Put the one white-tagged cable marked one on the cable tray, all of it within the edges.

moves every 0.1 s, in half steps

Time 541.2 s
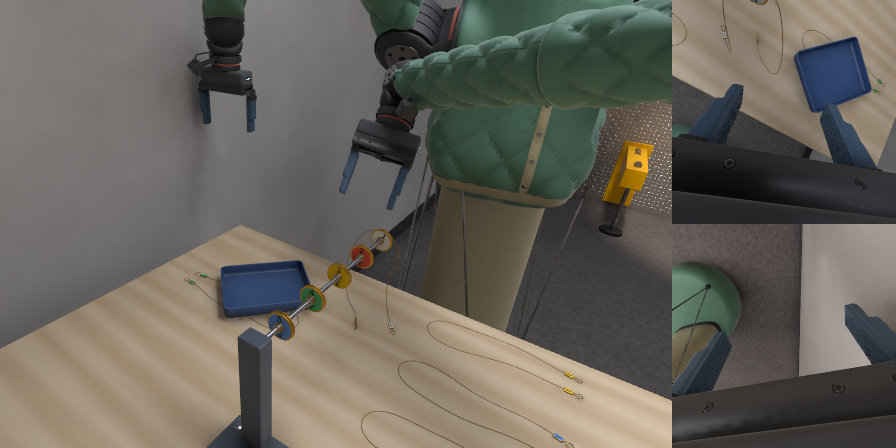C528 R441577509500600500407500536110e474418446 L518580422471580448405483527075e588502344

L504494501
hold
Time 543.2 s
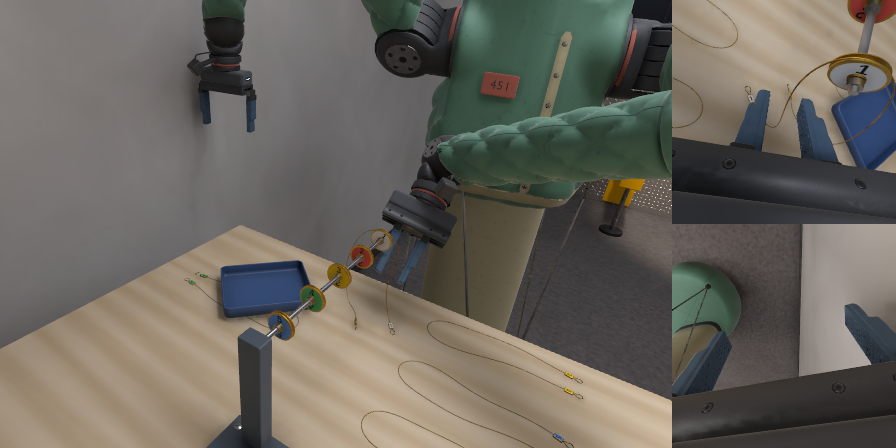C528 R441577509500600500407500536110e474418446 L528600394457571444411477538028e614506332

hold
hold
L502498501500500500472
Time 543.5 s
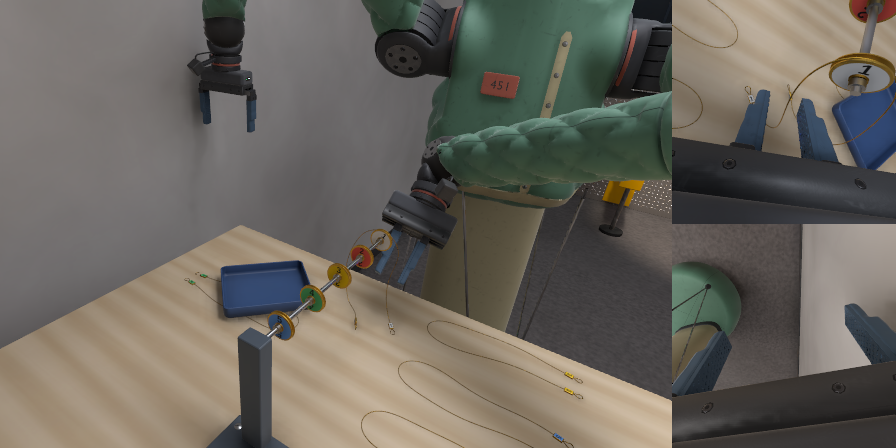C528 R441577509500600500407500536110e474418446 L528600394457571444411476538028e614507332

L502498501
hold
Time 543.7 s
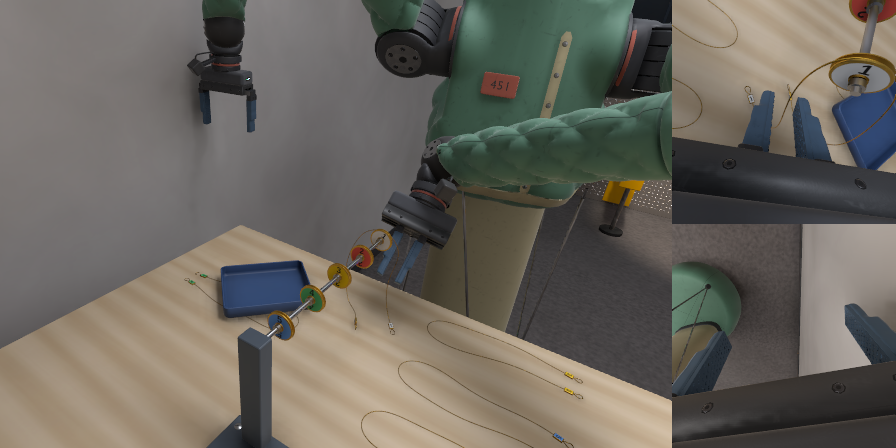C528 R441577509500600500407500536110e474418446 L528600394457571444411477538009e614507332

hold
hold
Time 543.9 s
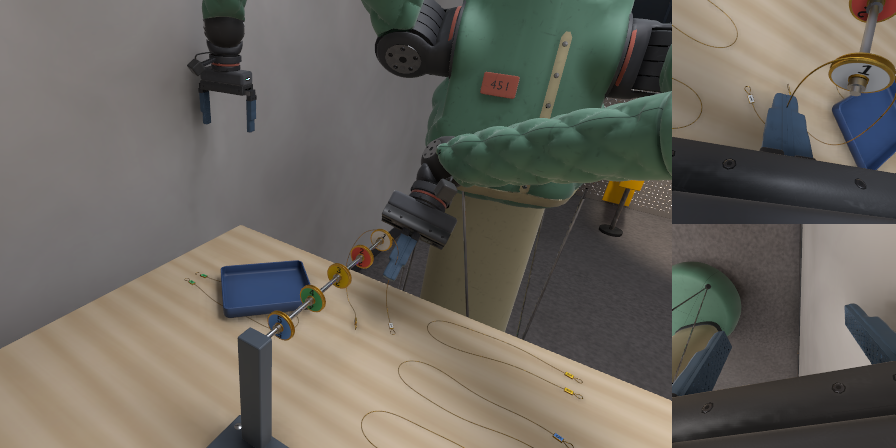C528 R441577509500600500407500536110e474418446 L528600394457571444411477538000e614507332

hold
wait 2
L521482499
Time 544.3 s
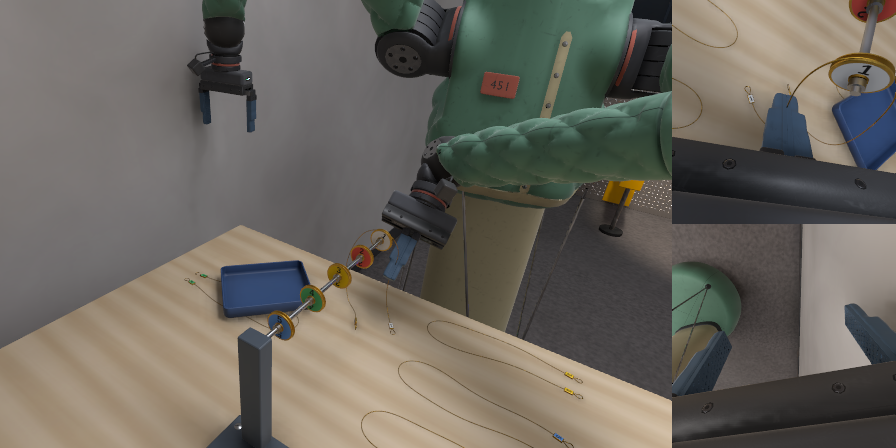C528 R441577509500600500407500536110e474418446 L528600394457571444411477538000e614507332

L539462495
L546440493504500498500
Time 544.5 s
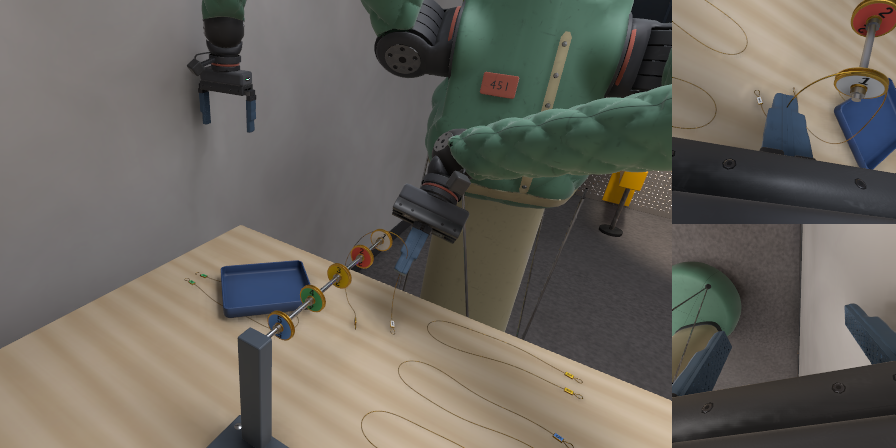C528 R441577508500600500407500536110e474418446 L533595393458572445411477538000e619504331

L542424495508498496500
L530412501515494491500
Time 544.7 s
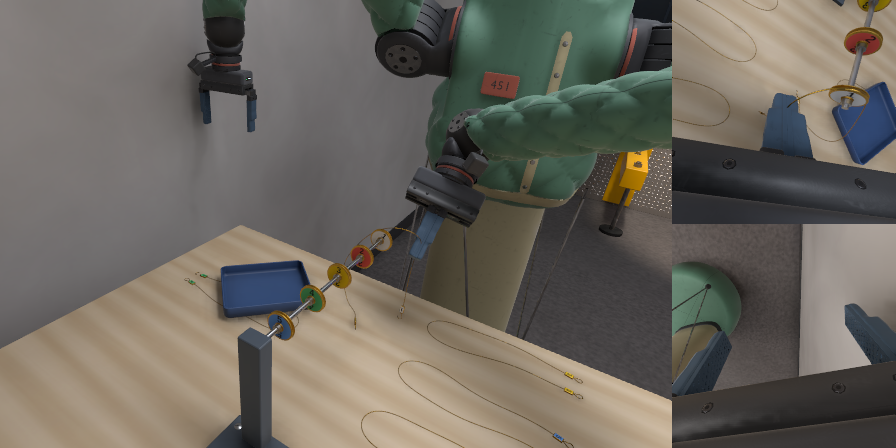C528 R442577509500600500407500536110e474418446 L537586393460574447410477536000e626498330

L514406508524492486500
L504406518533494480500
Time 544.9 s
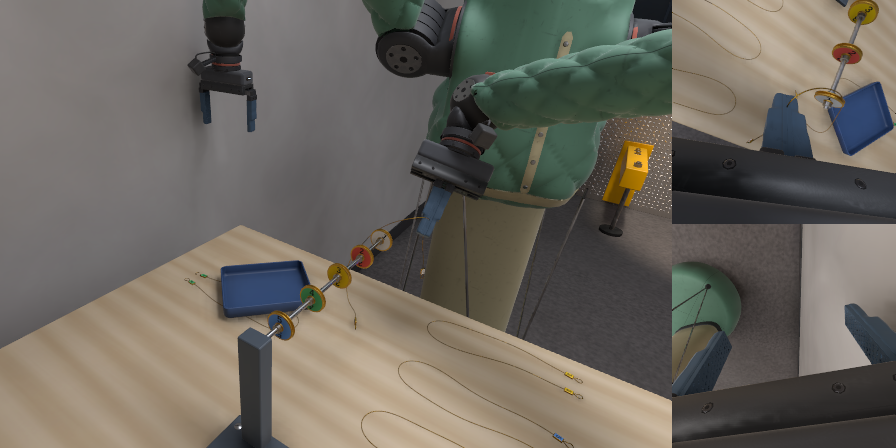C528 R441577509500600500407500536110e474418446 L538577394466582453407479532000e631490330

L498404529540496475500
L491402544542500472500
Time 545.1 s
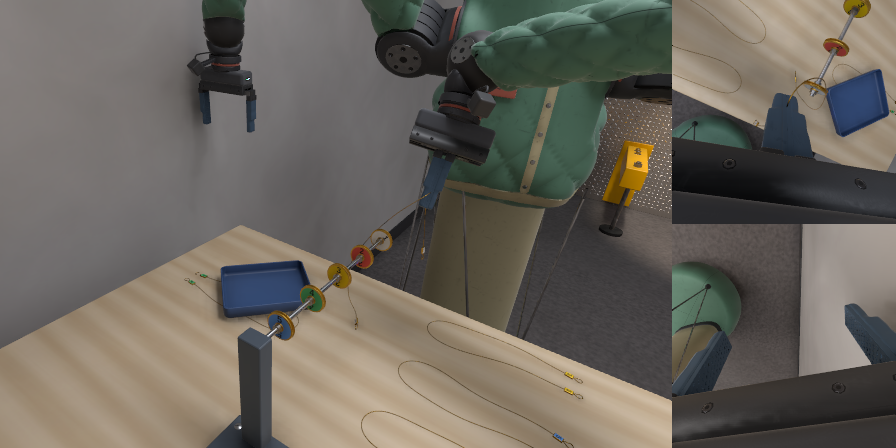C528 R441577509500600500407500536110e474418446 L537567397475590465405484528000e636484331

L485404555542506472500
L481406561540512471500e484480508
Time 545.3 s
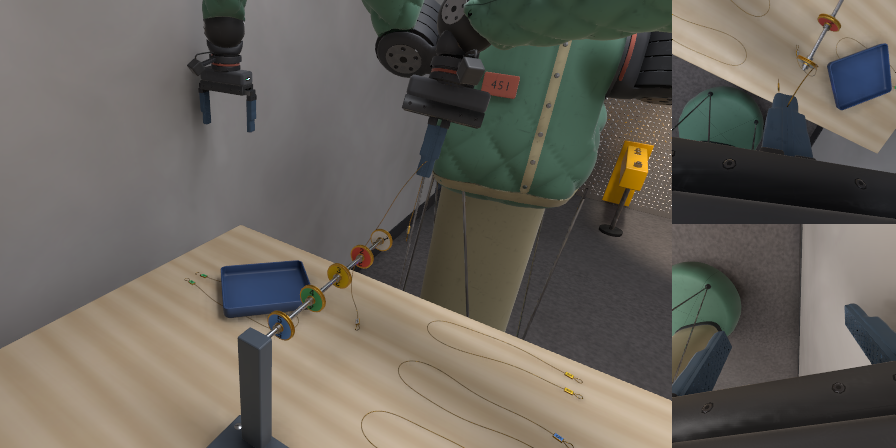C528 R441577509500600500407500536110e474418446 L536556403484597481405490529000e636480332

L480416555535518471500e471488508
L482430546526524477500e468498505
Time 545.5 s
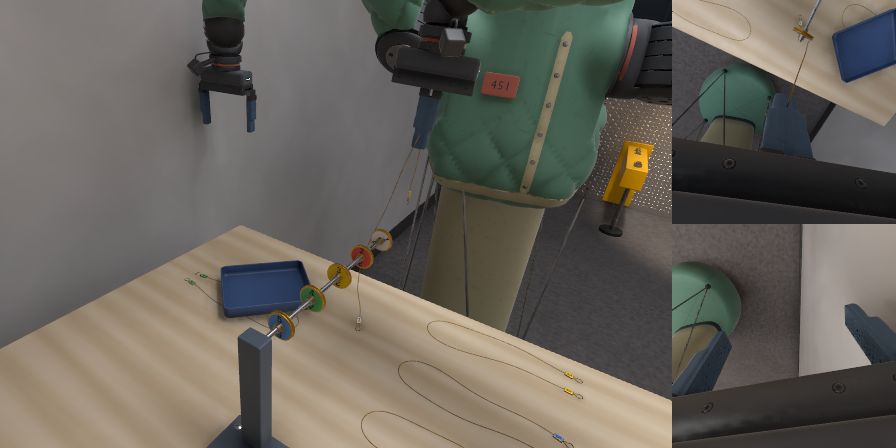C528 R441577509500600500407500536110e474418446 L533548409493599492406496535000e633477333

L487444536519530482500e470508502
L495464519511532489500e481514498
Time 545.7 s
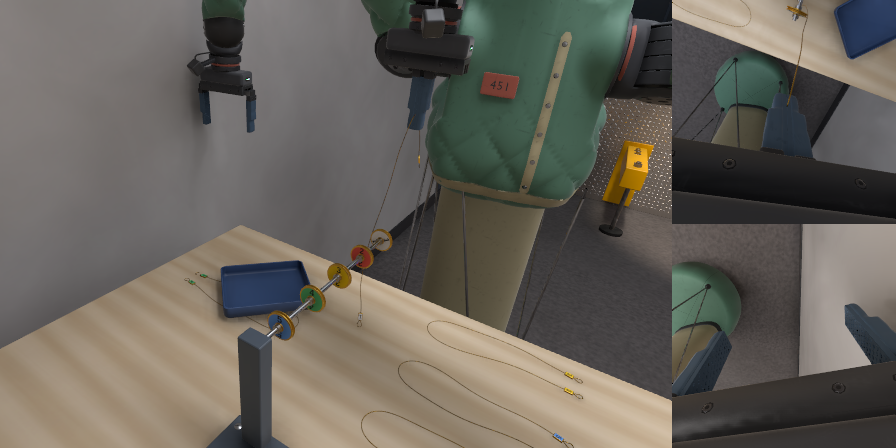C528 R441577509500600500407500536110e474418446 L532543412499600498411499546000e630477334

L502474507506532495500e495514496
L510480500501530498500
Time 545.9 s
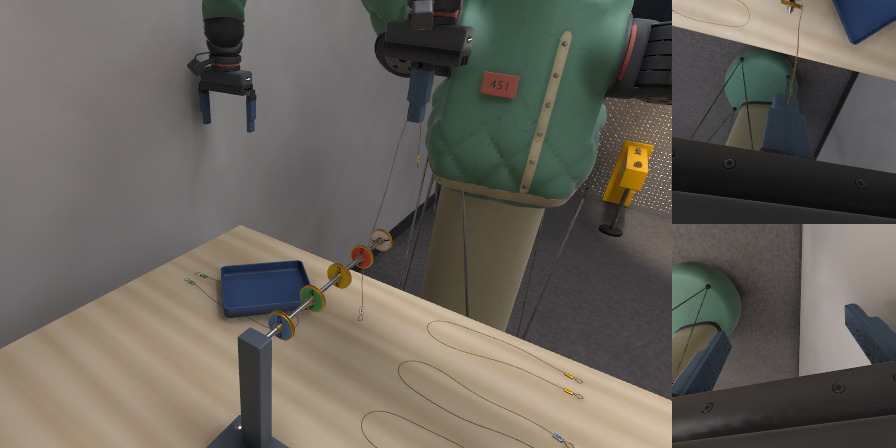C528 R441577509500600500407500536110e474418446 L532541412500600500417500556000e630478334

L511478496500530500500
L511478496500530500500
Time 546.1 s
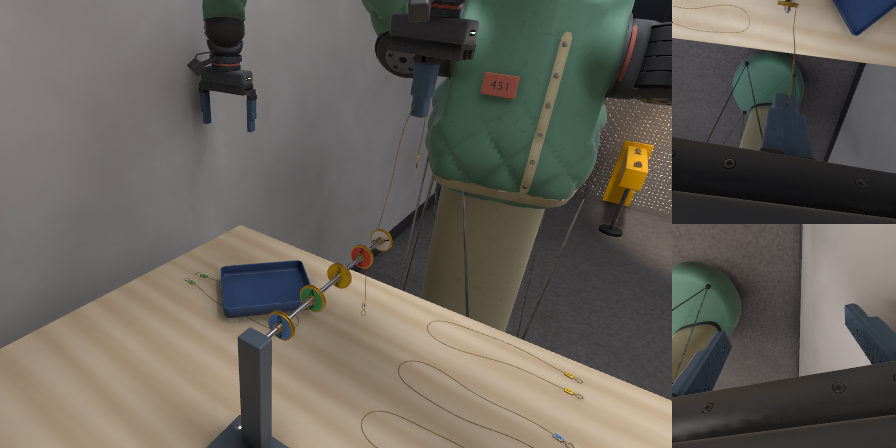C528 R441577509500600500407500536110e474418446 L533539411500600500424500565000e631478333

L508478496500532500500
L500478497500530500500
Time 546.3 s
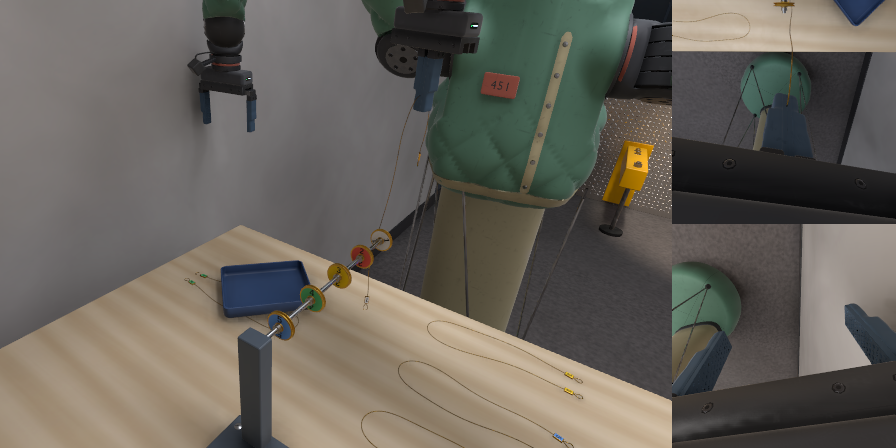C528 R441577509500600500407500536110e474418446 L534537411500600500432500573000e632479333

L491476495500530500500
L480472497500530500500
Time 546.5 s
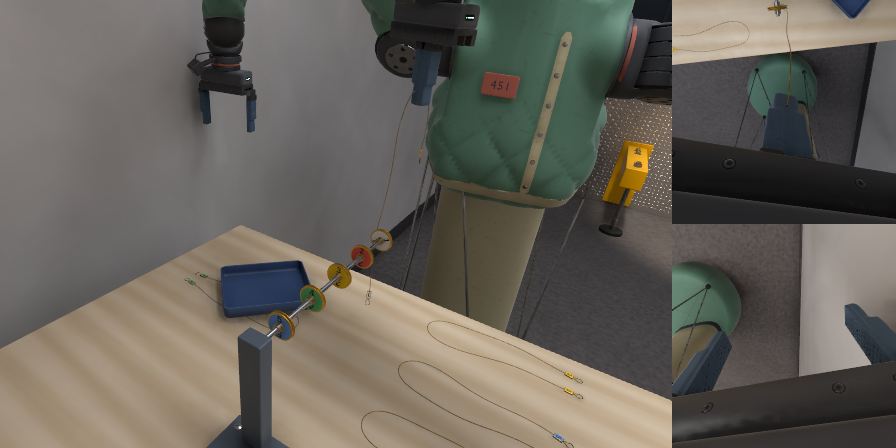C528 R441577509500600500407500536110e474418446 L532534410500600500441500581000e631480333

L468470498500532500500e471502505
L456476501500530500500
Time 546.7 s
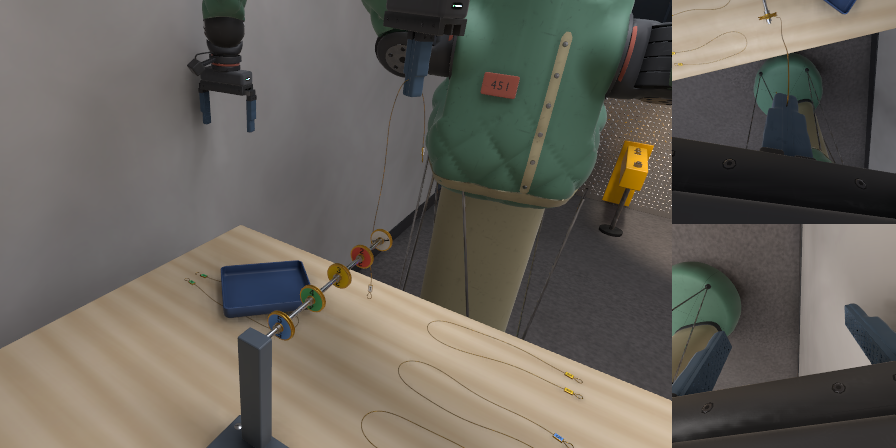C528 R441577508500600500407500536110e474418446 L528531410500600500451500587000e628479333

L444480504499530502500
L436488504499530502500
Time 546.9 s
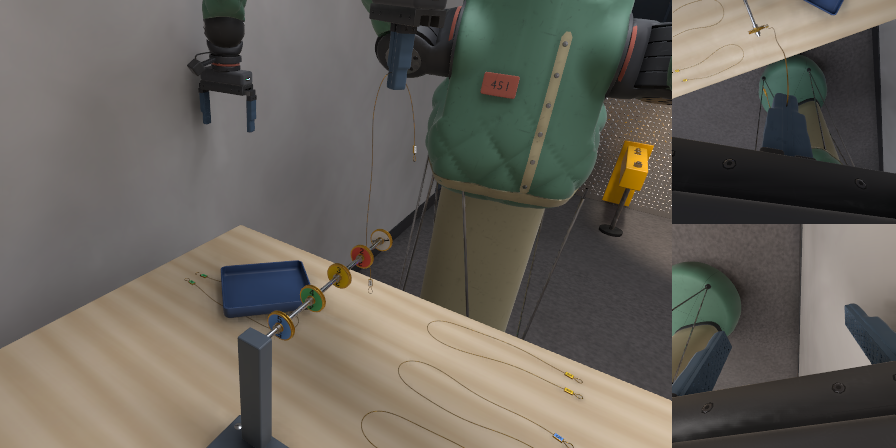C528 R441577509500600500407500536110e474418446 L521530411500600500460500592000e623480335

L431492504500532500500
L428496505500532500500
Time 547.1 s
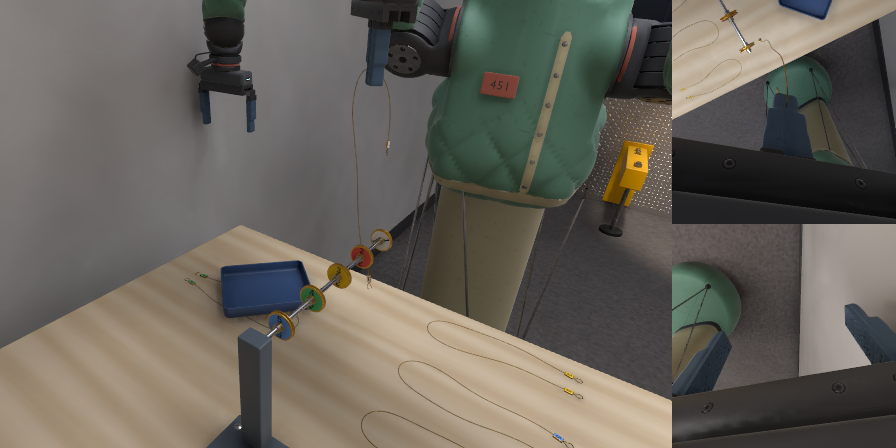C528 R441577509500600500407500536110e474418446 L513529411501600501472500596000e616481336

L428498505499530502500e437514517
L435500505499526502500
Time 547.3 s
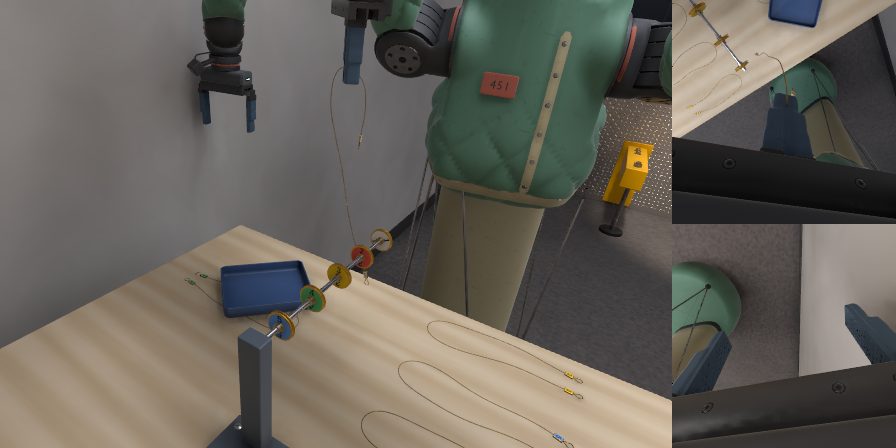C528 R441577508500600500407500536110e474418446 L505529411500600500482500598000e609482338

L441502505499522502500
L451506505499518502500
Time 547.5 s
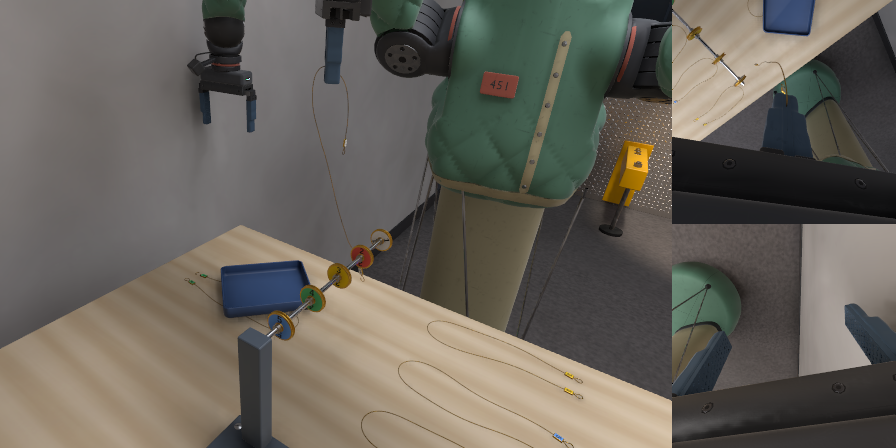C528 R441577509500600500407500536110e474418446 L499530412500600500490500600000e603483340

L461510505499516502500
L472510504500510500500
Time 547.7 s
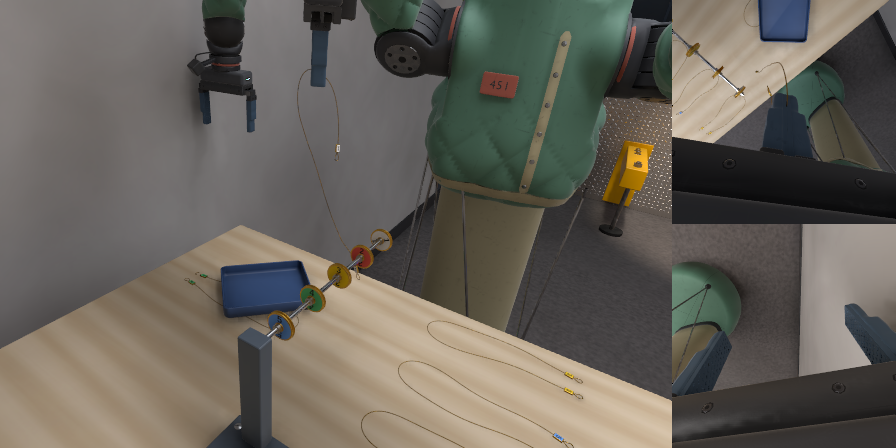C528 R441577509500600500407500536110e474418446 L495532412500600500496500600000e599485342

L485508503500504500500
L493502502500502503500
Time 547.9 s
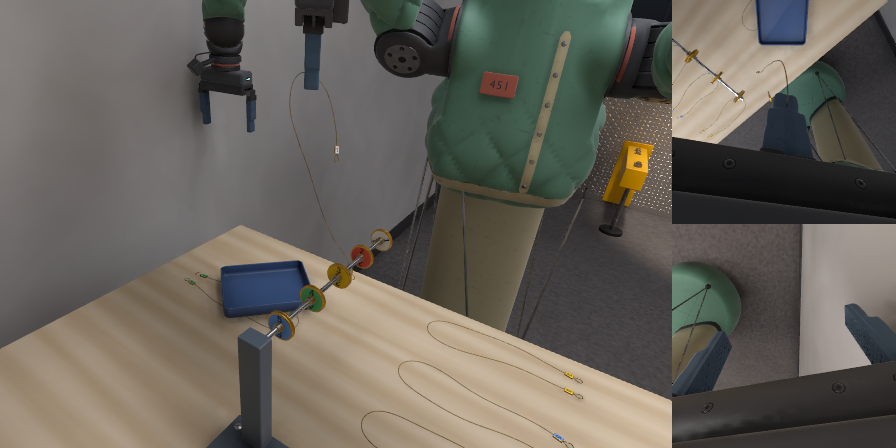C528 R441577509500600500407500536110e474418446 L493533412501600500497500600000e597486343

hold
hold
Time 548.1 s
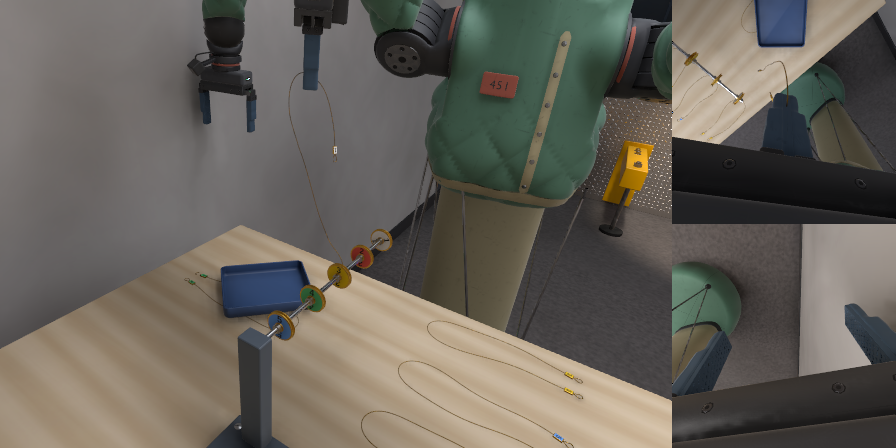C528 R441577509500600500407500536110e474418446 L493533413500600500497500600000e597486342

hold
hold
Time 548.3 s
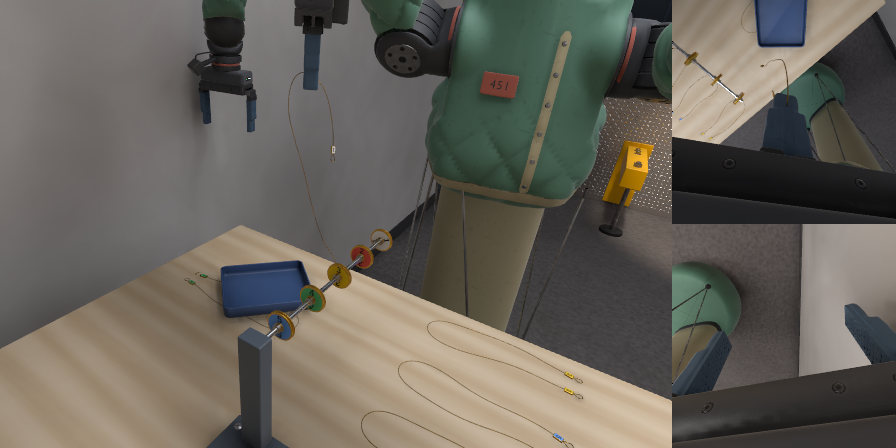C528 R441577509500600500407500536110e474418446 L493533413500600500497500600000e597486342

hold
hold
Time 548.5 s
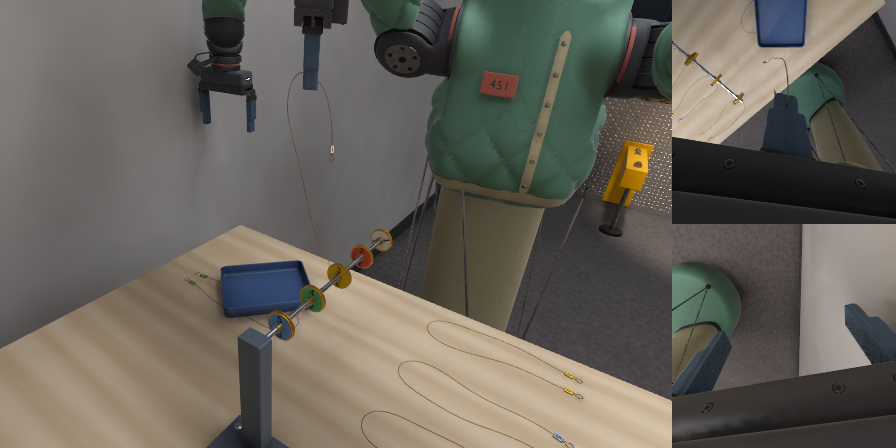C528 R441577509500600500407500536110e474418446 L493533413500600500497500600000e597486342

hold
hold
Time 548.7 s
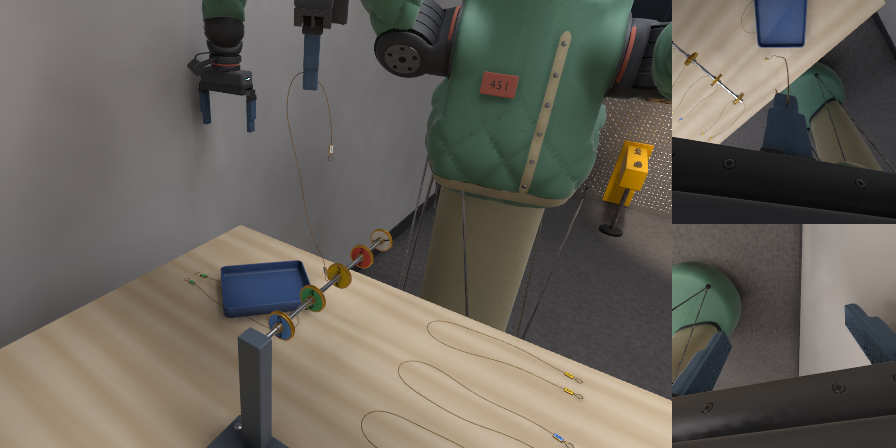C528 R441577509500600500407500536110e474418446 L493533413500600500497500600000e597486342

hold
hold
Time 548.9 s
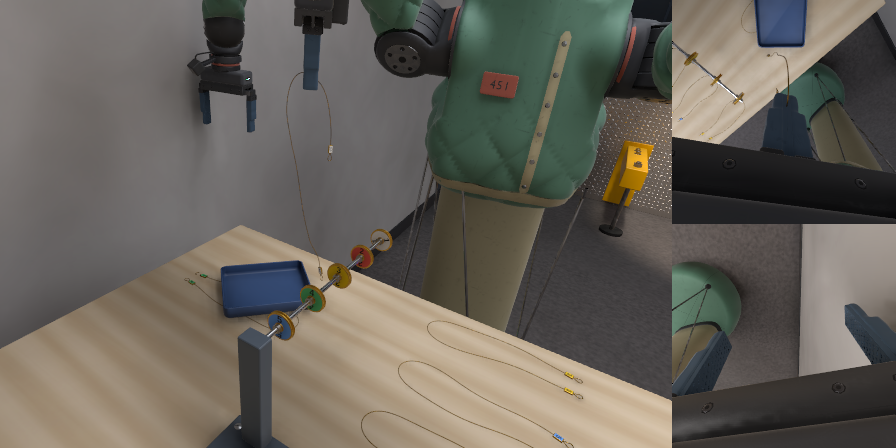C528 R441577509500600500407500536110e474418446 L493533413500600500497500600000e597486342

hold
hold
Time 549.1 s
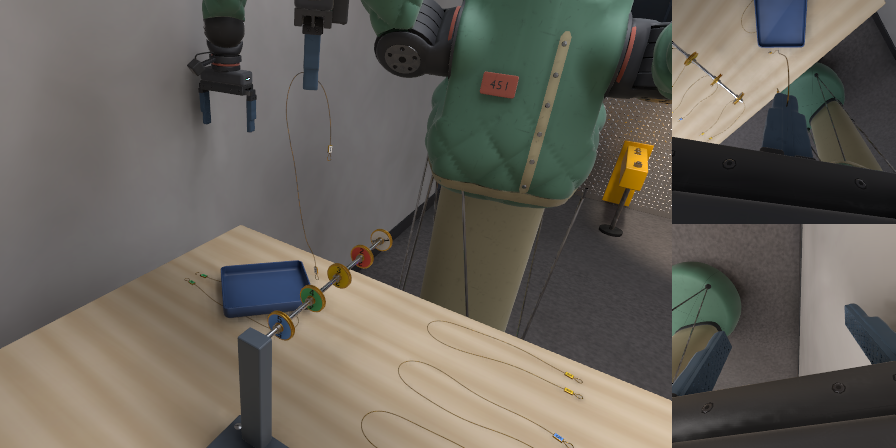C528 R441577509500600500407500536110e474418446 L493533413500600500497500600000e597486342

hold
hold
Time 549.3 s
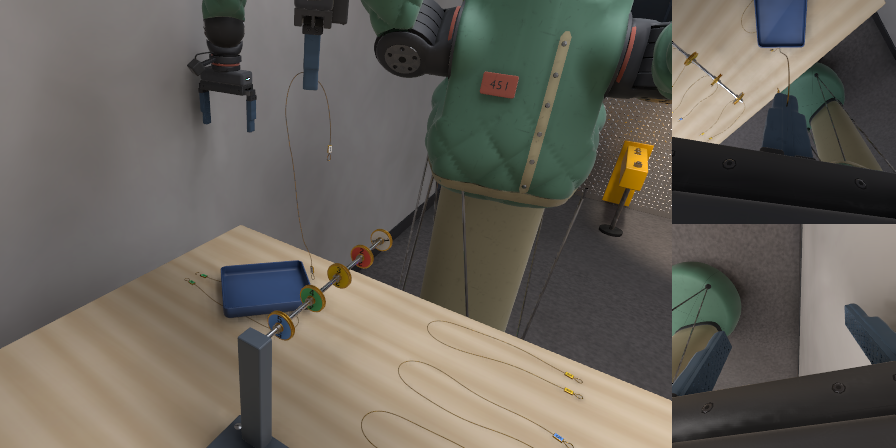C528 R441577509500600500407500536110e474418446 L493533413500600500497500600000e597486342

hold
hold
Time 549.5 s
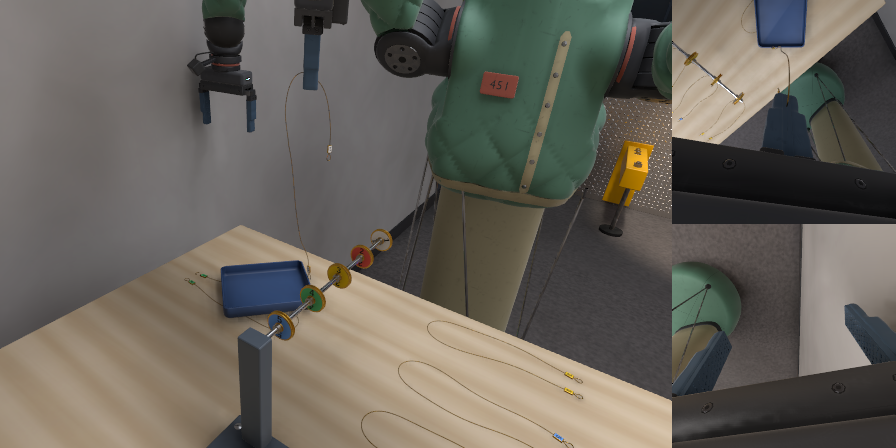C528 R441577509500600500407500536110e474418446 L493533413500600500497500600000e597486342

hold
hold
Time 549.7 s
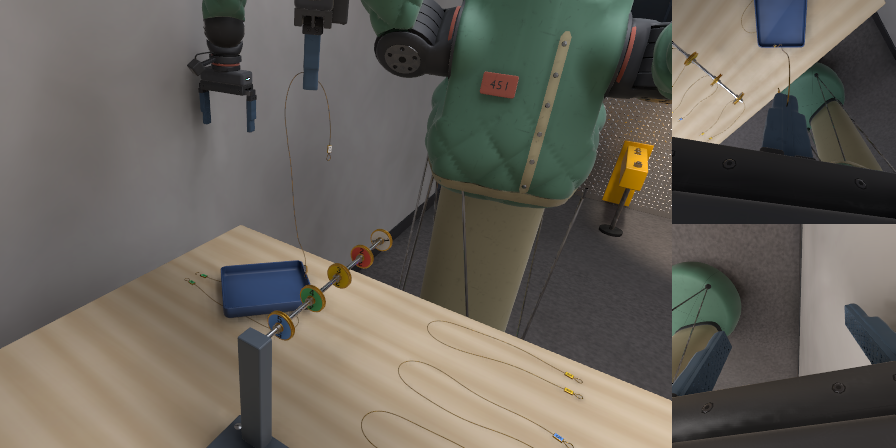C528 R441577509500600500407500536110e474418446 L493533413500600500497500600000e597486342

hold
hold
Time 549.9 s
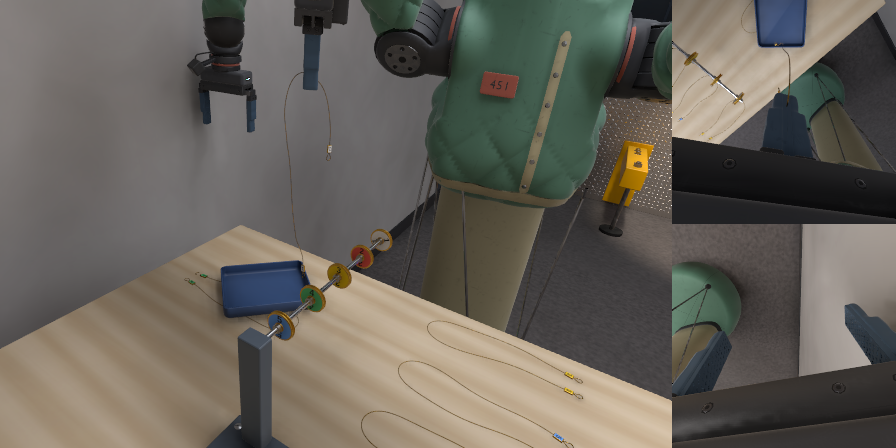C528 R441577509500600500407500536110e474418446 L493533413500600500497500600000e597486342

hold
hold
